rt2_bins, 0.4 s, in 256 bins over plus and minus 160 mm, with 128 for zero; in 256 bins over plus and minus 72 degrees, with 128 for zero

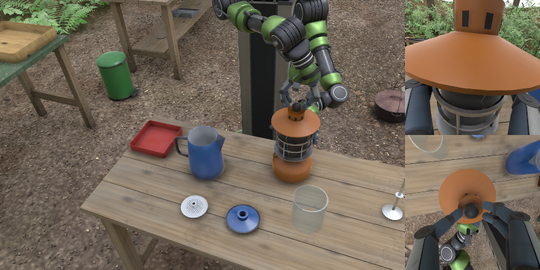R 504 241 309, -2 -13 -99, -8 -99 13, 35, tips 0 -26 145, 12 25 146, -12 25 146. L 498 240 185, 98 -20 -9, -20 -98 0, 126, tips 0 75 145, 12 -74 147, -12 -74 146. Base. Camera 1415 343 1002, -67 -33 -66, -35 93 -11

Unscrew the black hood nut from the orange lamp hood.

0 128 128 126 128 128 103 185 128 128 128 128 128 128 128 128 128 128 128 128 128 128 128 0 128 128 128 128 128 128 128 128 128 128 128 128
